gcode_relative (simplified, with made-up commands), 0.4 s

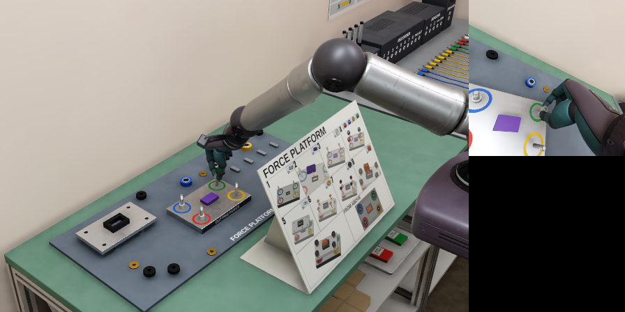R 692 107 66, 0 0 -100, 94 -34 0, 2, tips 15 35 124, 16 58 125, 7 45 63, -10 42 56, -22 42 51. Base. Camera -165 1119 951, 52 -67 -53, -78 -62 1

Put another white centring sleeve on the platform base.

G91 G1 X0.5 Y-0.6 Z-9.6 A0.0 B0.0 C0.0 S0.0
M100 (ring) 0.5 1.5 -0.6
